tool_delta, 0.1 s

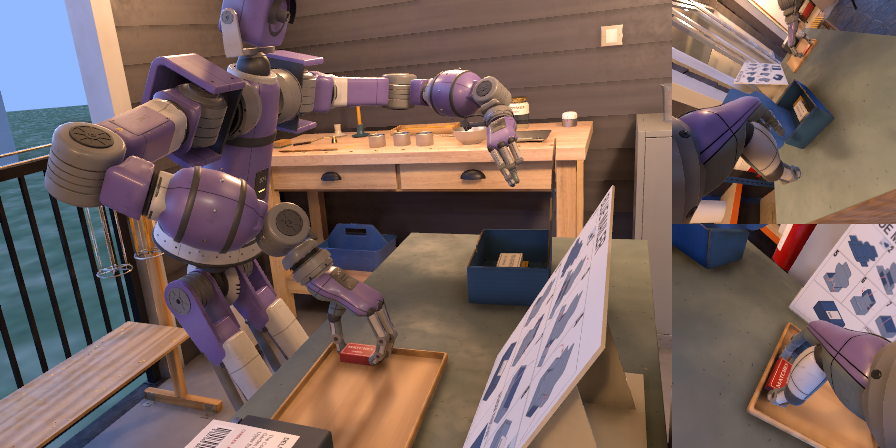R -7 447 827, 0 100 0, 93 0 -37, 48, tips 16 12 124, 21 75 126, 4 74 125, -13 73 122. L 352 317 1271, 29 92 -27, 38 15 91, 37, tips 15 -11 124, 15 -83 126, 7 -43 74, -10 -41 66. Base. Camera 468, -3 28 96, 99 11 0

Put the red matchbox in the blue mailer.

R500494464500500500486t500514499i500491499m500496499r500498500 L500500500500500500501t500500500i500500500m500500500r500500500 B500500500
